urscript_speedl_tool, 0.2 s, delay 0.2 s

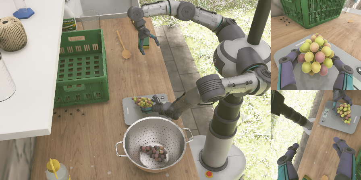R 39 790 1039, 37 89 -27, -84 19 -51, 70, tips 0 -41 96, 8 40 97, -8 40 97. L 13 969 852, -70 43 56, 63 2 77, 51, tips 0 33 96, 8 -29 97, -8 -30 97. Camera 1027, -3 71 70, 100 4 0

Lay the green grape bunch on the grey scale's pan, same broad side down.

speedl(in_tool([0.000, 0.000, 0.000, 0.00, 0.00, 0.00]), a=5) # right
rq_move(41) # right
set_thumb([0.000, 0.000, 0.000]) # right
set_index([0.000, 0.000, 0.000]) # right
set_middle([0.000, 0.000, 0.000]) # right
speedl(in_tool([-0.002, 0.001, -0.002, 0.00, 0.00, 0.00]), a=5) # left
rq_move(145) # left
set_thumb([0.000, 0.000, 0.000]) # left
set_index([0.000, 0.000, 0.000]) # left
set_middle([0.000, 0.000, 0.000]) # left
